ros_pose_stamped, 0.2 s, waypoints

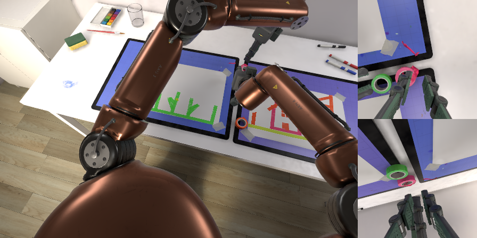R 735 349 832, 61 59 -53, -70 72 0, 21. L 824 405 828, 4 12 -99, 95 32 7, 26. Camera 237 53 1412, 22 37 -90, 86 -51 0
right_pose: {position: {x: 0.7347, y: 0.3486, z: 0.8320}, orientation: {x: -0.329, y: 0.810, z: 0.181, w: 0.450}}
right_gripper: {position: 0.0213}
left_pose: {position: {x: 0.8243, y: 0.4046, z: 0.8279}, orientation: {x: -0.582, y: -0.811, z: -0.060, w: 0.021}}
left_gripper: {position: 0.0259}

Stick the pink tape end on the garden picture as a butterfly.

right_pose: {position: {x: 0.7344, y: 0.3488, z: 0.8324}, orientation: {x: -0.328, y: 0.811, z: 0.181, w: 0.450}}
left_pose: {position: {x: 0.8155, y: 0.4128, z: 0.8261}, orientation: {x: -0.505, y: -0.862, z: -0.050, w: 0.013}}
left_gripper: {position: 0.0258}
